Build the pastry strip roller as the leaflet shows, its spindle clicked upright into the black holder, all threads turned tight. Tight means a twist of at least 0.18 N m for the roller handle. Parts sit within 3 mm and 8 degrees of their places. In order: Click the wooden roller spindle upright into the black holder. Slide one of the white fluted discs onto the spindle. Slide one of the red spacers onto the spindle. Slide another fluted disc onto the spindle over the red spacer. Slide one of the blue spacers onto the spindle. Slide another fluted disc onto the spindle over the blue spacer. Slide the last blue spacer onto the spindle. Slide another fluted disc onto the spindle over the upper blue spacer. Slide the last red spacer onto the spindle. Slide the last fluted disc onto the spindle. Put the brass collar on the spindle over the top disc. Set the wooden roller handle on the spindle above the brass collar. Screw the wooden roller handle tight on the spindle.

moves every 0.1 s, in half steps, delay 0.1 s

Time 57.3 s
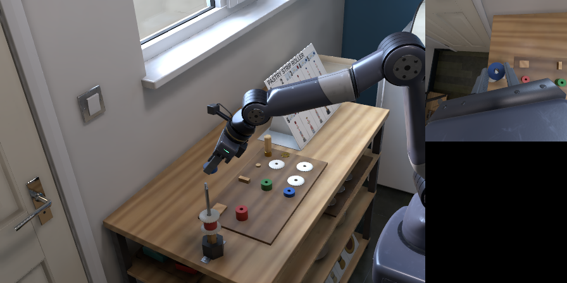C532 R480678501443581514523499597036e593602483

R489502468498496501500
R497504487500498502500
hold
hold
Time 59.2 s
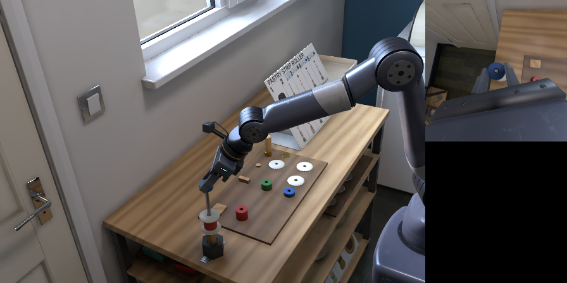C532 R476686491442581510517500599036e588604481

R502566500
R504568501
R504560501
R502548500
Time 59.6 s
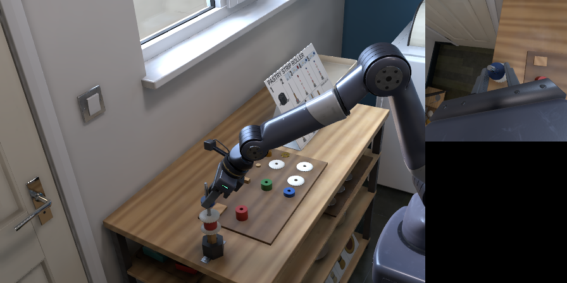C532 R476701491442581510517500599036e582607482

R502530500
R502516500500500500515
hold
hold
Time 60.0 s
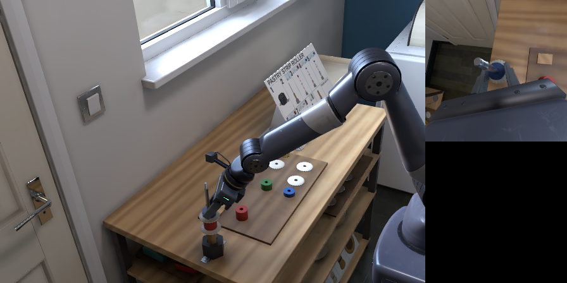C532 R476708491443581510517500599037e578610482

hold
hold
hold
R515490500
R529482499
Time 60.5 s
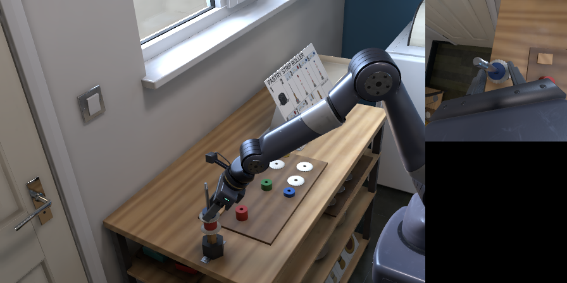C532 R476709491443581510517500599051e578610482

R548480512500508500500
R563486528500516500500
R571498547500524500500
R573510564499530498521
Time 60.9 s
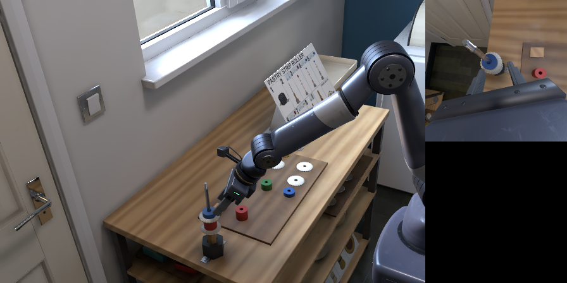C532 R486705494443581513523500597051e586605482

R572518572499534498500
R568520573500534498500
R566522573500534498500
R568522575499536498500
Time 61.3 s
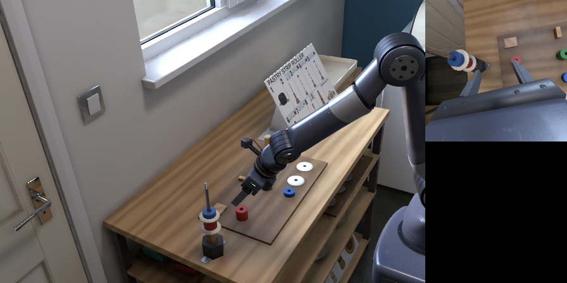C532 R501709509449582526545500589072e592603484

R568524573499536498500
R565524570500534498500
R564524572500534500500
R566524573500536500500
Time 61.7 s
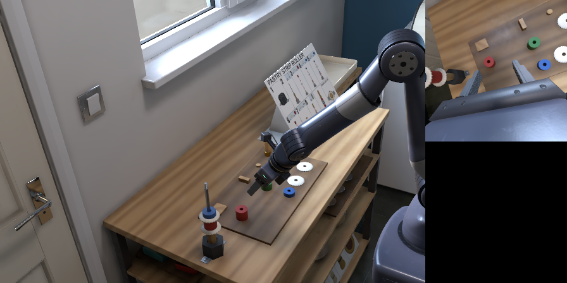C532 R515714525458583538567500574072e594602488

R566524573499534498500
R564524572499534498500
R566524573500536498500
R565524570500534500500
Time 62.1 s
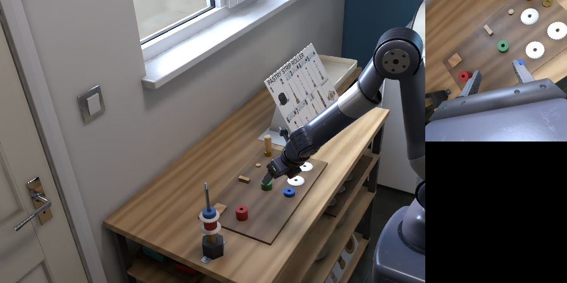C532 R529720542470583546584500554072e594603494

R567528571498534500500
R565530570498534500500
R551532558500528498500
R538534547500522498500
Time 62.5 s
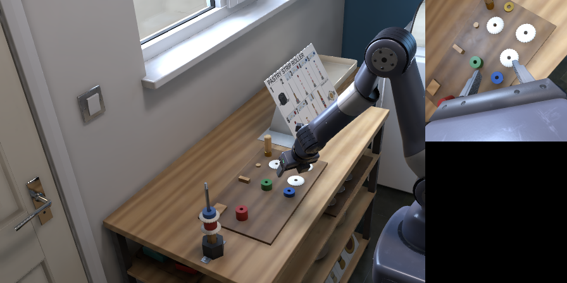C532 R543726557483584552595501530072e592606502

R523530531500512500500
R511520515500504500500
R503510505
hold
